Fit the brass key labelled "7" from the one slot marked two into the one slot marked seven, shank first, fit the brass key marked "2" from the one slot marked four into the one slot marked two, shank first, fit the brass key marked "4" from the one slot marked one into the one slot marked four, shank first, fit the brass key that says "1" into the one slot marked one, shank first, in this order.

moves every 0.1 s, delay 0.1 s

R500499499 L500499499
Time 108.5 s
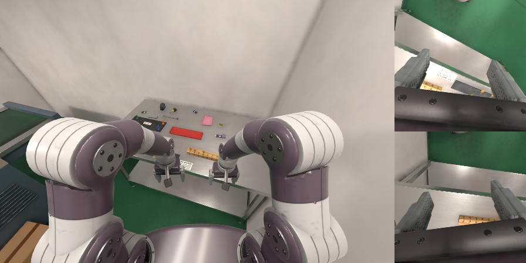C544 R527656327500600499400500498094e537541289 L469649328500600500400500498094e456540283

B504502502
B513507508
B525513515
B536519522
B545525528
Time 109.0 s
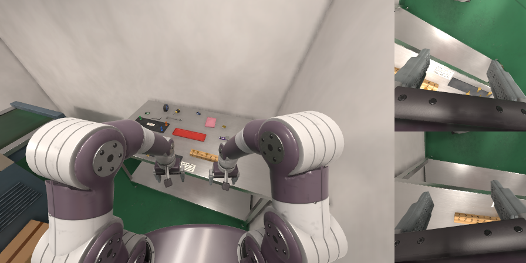C543 R526655328500600500400500498094e535541291 L468649329500600500400500498094e455540286

B552529533
B556531535
B556531535
B552529532
B546525528
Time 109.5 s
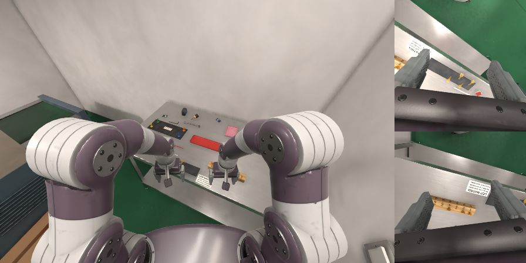C544 R527656327500600499400500498094e537541288 L469649327500600499400500498094e457540282

B537520523
B525514516
B513507508
hold
hold
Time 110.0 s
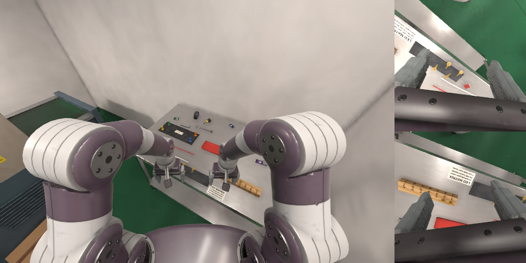C544 R527655326500600499400500498094e538541287 L470649327501600499400501498094e457540281

hold
hold
hold
hold
hold
